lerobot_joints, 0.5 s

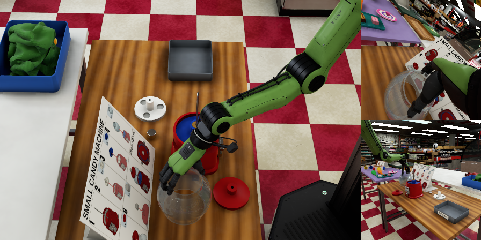R joints 29 -5 60 -52 -7, 643 -95 186, 0 0 -100, 99 14 0, 96, tips 15 -13 123, 21 100 125, 4 101 125, -12 97 122. Torso joints 897. Base. Camera 993 611 1406, -27 -58 -77, -91 42 1
{"j1.pos": 28.8, "j2.pos": -5.0, "j3.pos": 59.9, "j4.pos": -51.9, "j5.pos": -7.2, "grip.pos": 100, "thumb_x.pos": 15.1, "thumb_y.pos": -12.9, "thumb_z.pos": 122.8, "index_x.pos": 20.7, "index_y.pos": 100.2, "index_z.pos": 124.9, "middle_x.pos": 3.7, "middle_y.pos": 100.8, "middle_z.pos": 125.1, "ring_x.pos": -12.5, "ring_y.pos": 96.7, "ring_z.pos": 121.8, "t1.pos": 896.7, "forward.pos": 0.0, "left.pos": 0.0, "turn_left.pos": 0.0}

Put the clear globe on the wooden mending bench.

{"j1.pos": 31.7, "j2.pos": -4.8, "j3.pos": 45.2, "j4.pos": -39.9, "j5.pos": -6.7, "grip.pos": 87, "thumb_x.pos": 15.3, "thumb_y.pos": 17.9, "thumb_z.pos": 127.9, "index_x.pos": 19.2, "index_y.pos": 83.1, "index_z.pos": 127.0, "middle_x.pos": 4.1, "middle_y.pos": 92.0, "middle_z.pos": 125.4, "ring_x.pos": -11.5, "ring_y.pos": 92.8, "ring_z.pos": 122.3, "t1.pos": 896.8, "forward.pos": 0.0, "left.pos": 0.0, "turn_left.pos": 0.0}
